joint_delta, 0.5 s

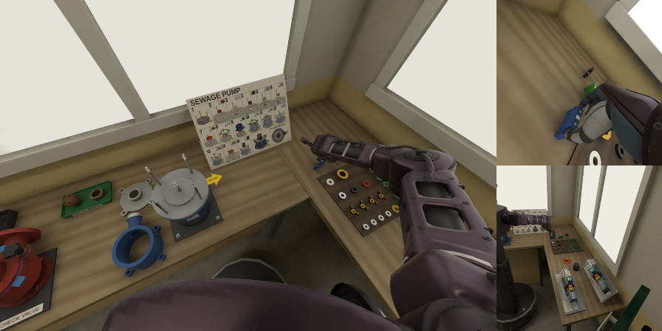R joints 72 33 -111 65 45 -61 110, 589 -273 44, 0 0 -100, 64 -77 0, 25, tips 12 13 105, 12 64 106, 6 36 62, -9 34 55, -18 32 50. Torso joints 716. Base. Camera 122 4 665, 56 5 -83, 8 -100 0

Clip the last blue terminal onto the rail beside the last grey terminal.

R551548494590510466490483t501513498i502484496m500500495r500500497l501501496 T501 B500500500
